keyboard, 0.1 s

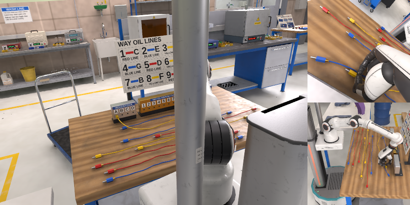R 248 587 1190, -3 98 20, 41 20 -89, 0, tips 25 57 154, 26 77 156, 9 62 96, -14 58 85, -30 58 77. Base. Camera 590, -3 41 91, 100 6 0

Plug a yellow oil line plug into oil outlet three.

> r2
